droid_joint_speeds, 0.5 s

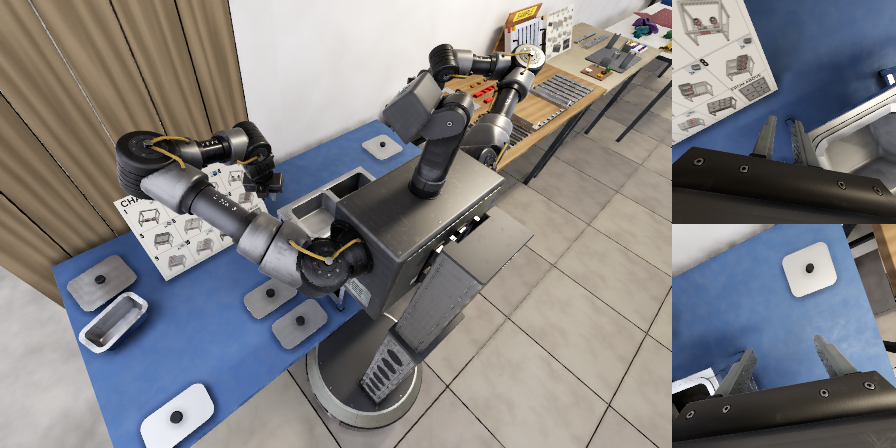R joints 145 66 -132 130 -78 5 -22, 435 -442 301, 30 -5 -95, -17 -99 0, 80. L joints 112 30 -109 125 -61 -4 -35, 481 140 230, 23 -21 -95, -64 -77 1, 22. Torso joints 744. Base. Camera -166 466 987, 44 -44 -78, -64 -76 7

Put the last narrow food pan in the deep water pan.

[0.01, 0.00, 0.00, 0.00, 0.00, 0.00, 0.00, 0.27, 0.02, 0.46, -0.26, 0.13, -0.26, -0.29, 0.99, 0.80, -0.001, 0.000, 0.000, 0.000]
